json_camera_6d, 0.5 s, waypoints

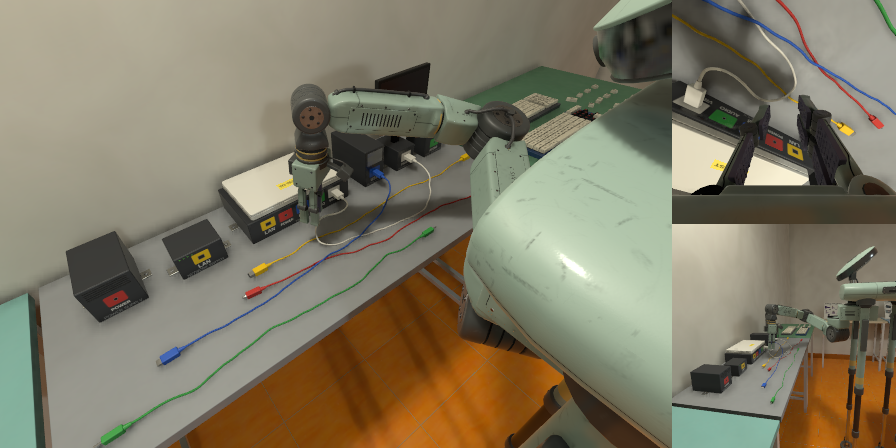R -51 -30 781, -2 72 69, -34 65 -68, 35. Base. Camera 591, -6 -74 -67
{"arm": {"position": [-0.051, -0.030, 0.781], "rotation": [0.939, 0.250, -0.237, -0.344, 0.646, -0.681], "gripper": 0.035}, "base": [0.000, 0.000, 0.000]}

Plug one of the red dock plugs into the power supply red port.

{"arm": {"position": [-0.132, 0.048, 0.708], "rotation": [0.970, -0.146, 0.194, 0.242, 0.643, -0.726], "gripper": 0.035}, "base": [0.000, 0.000, 0.000]}
